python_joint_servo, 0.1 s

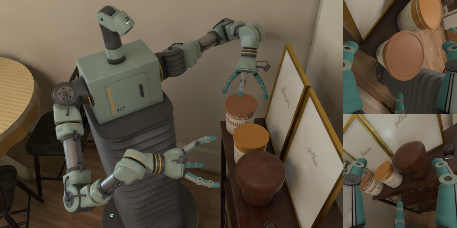R joints 56 15 -39 109 -128 72 -51, 513 110 1156, 23 93 -29, 33 -35 -88, 142, tips 0 -82 147, 71 41 147, -71 41 147. L joints 107 118 -79 133 -90 95 -54, 256 412 1117, 45 -42 -79, 57 -55 62, 142, tips 0 95 138, 82 -47 139, -82 -47 139. Torso joints 400. Camera 1167 -249 2049, -69 27 -67, 43 90 -8
right.servo_j([0.973, 0.265, -0.684, 1.902, -2.227, 1.253, -0.899])
right.gripper.move(0.142)
right.move_thumb(0.000, -0.082, 0.147)
right.move_index(0.071, 0.041, 0.147)
right.move_middle(-0.071, 0.041, 0.147)
left.servo_j([1.868, 2.063, -1.388, 2.318, -1.577, 1.663, -0.947])
left.gripper.move(0.142)
left.move_thumb(0.000, 0.095, 0.138)
left.move_index(0.082, -0.047, 0.139)
left.move_middle(-0.082, -0.047, 0.139)
torso.move(0.400)

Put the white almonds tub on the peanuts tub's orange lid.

right.servo_j([0.908, 0.162, -0.668, 1.748, -2.234, 1.195, -0.826])
left.servo_j([1.868, 2.062, -1.386, 2.319, -1.577, 1.664, -0.946])
left.move_thumb(0.000, 0.094, 0.138)
